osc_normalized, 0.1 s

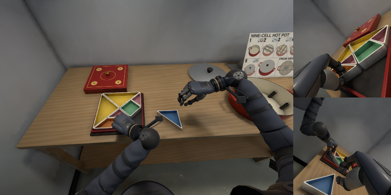R 456 -219 137, 2 46 -89, 5 88 46, 13, tips 15 33 124, 23 61 125, 6 61 125, -10 40 66, -21 39 59. L 431 83 40, 30 35 -89, -67 -59 -46, 1, tips 15 -38 124, 24 -54 126, 7 -55 126, -10 -43 56, -22 -42 51. Base. Camera 129 -9 560, 67 -7 -74, -11 -99 0

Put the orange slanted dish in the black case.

[0.000, 0.000, 0.000, 0.000, 0.000, 0.000, 0.73, 0.000, 0.000, 0.000, 0.000, 0.000, 0.000, 0.000, 0.000, 0.000, 0.000, 0.000, 0.000, 0.000, 0.000, 0.000, 0.000, 0.000, 0.000, 0.000, 0.000, 0.000, 0.83, 0.000, 0.010, 0.000, 0.000, -0.011, 0.000, 0.000, -0.011, -0.002, 0.000, 0.000, 0.000, 0.000, 0.000, 0.000, 0.000, 0.000, 0.000]
